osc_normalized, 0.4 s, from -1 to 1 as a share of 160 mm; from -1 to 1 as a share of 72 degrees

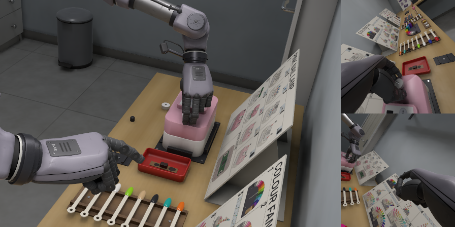R 329 -200 293, 35 33 -88, 64 60 48, 0, tips 32 78 95, 26 110 122, 5 41 64, -11 37 59, -27 36 54. L 325 327 115, -1 0 -100, -43 90 1, 35, tips 15 -22 125, 23 -72 126, 5 -72 126, -11 -40 66, -27 -38 59. Base. Camera 539 -686 759, -21 82 -53, 95 30 10

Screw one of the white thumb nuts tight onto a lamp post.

[0.000, 0.000, 0.000, 0.000, 0.000, 0.000, 1.00, 0.000, 0.000, 0.000, 0.000, 0.000, 0.000, 0.000, 0.000, 0.000, 0.000, 0.000, 0.000, 0.000, 0.000, 0.000, 0.001, -0.007, -0.001, 0.001, 0.002, 0.623, 0.28, 0.000, 0.000, 0.000, 0.000, 0.000, 0.000, 0.000, 0.000, 0.000, 0.000, 0.000, 0.000, 0.000, 0.000, 0.000, 0.000, 0.000, 0.000]
